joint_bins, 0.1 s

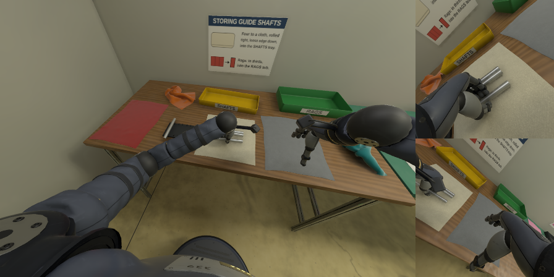R joints 94 64 -86 131 -118 81 -111, 472 -223 1002, 0 0 -100, 100 0 0, 96, tips 15 -12 123, 21 106 124, 4 106 125, -13 107 122, -28 104 102. L joints 50 12 -55 95 17 -92 54, 583 16 865, 0 0 -100, -100 0 0, 17, tips 16 -33 123, 21 -64 125, 4 -66 125, -12 -65 122, -28 -63 109. Torso joints 655. Base. Head 12 48. Camera 127 16 1365, 65 14 -74, 21 -98 0

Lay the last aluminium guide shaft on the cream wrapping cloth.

128 128 128 128 128 128 128 255 128 128 128 128 128 128 128 128 128 128 128 128 128 128 128 128 128 128 128 128 128 128 51 128 129 128 128 128 128 128 128 128 128 128 128 128 126 128 128 128 128 128 128 128
